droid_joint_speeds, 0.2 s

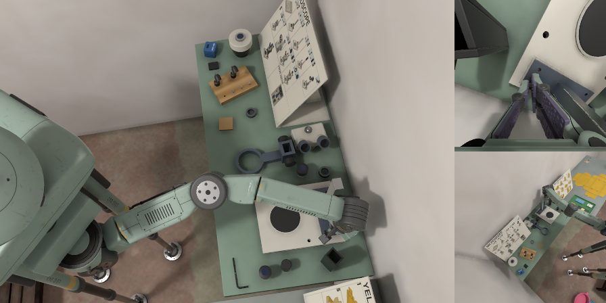R joints -60 105 113 47 69 86 127, 751 441 49, -6 7 -100, -93 35 8, 4. Torso joints 599. Base. Camera 735 72 1295, -30 30 -90, 84 54 -10

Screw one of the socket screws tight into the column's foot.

[-0.01, -0.02, -0.05, 0.01, 0.04, 0.00, 0.51, 0.87, 0.000, 0.000, 0.000, 0.00]
